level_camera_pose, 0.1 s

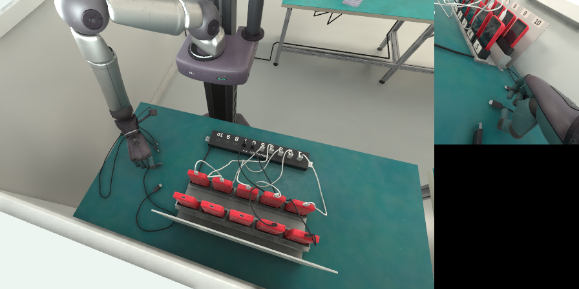R -297 731 289, 13 94 -31, 42 -34 -84, 11, tips 18 29 106, 17 66 108, 6 44 74, -10 40 66, -22 39 60. Base. Camera 754, -5 89 45, 100 6 0
R426683322513594469542466416011t500500500i500500500m500500500r500500500l500500500 B500500500

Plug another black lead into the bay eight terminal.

R427683322519589458546454424011i500500501m500500499
